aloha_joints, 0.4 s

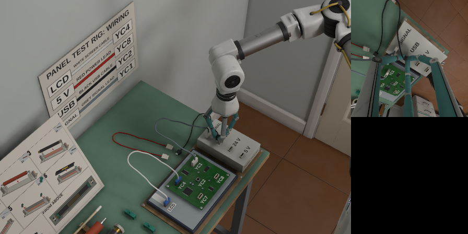R joints 105 57 -117 104 -84 73 47, 474 -242 79, -2 3 -100, -100 5 2, 9, tips 0 -21 202, 3 -4 197, -5 -4 197. Torso joints 388. Base. Camera 142 731 1437, 29 -56 -78, -89 -46 0
[1.837, 0.995, -2.044, 1.812, -1.468, 1.279, 0.820, 0.05, 0.000, -0.021, 0.202, 0.003, -0.004, 0.197, -0.005, -0.004, 0.197, 0.388, 0.000, 0.000, 0.000]

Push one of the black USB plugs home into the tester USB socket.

[1.900, 0.915, -2.096, 1.980, -1.694, 1.307, 1.163, 0.17, 0.000, 0.008, 0.193, -0.012, -0.026, 0.184, 0.011, -0.026, 0.184, 0.389, 0.000, 0.000, 0.000]
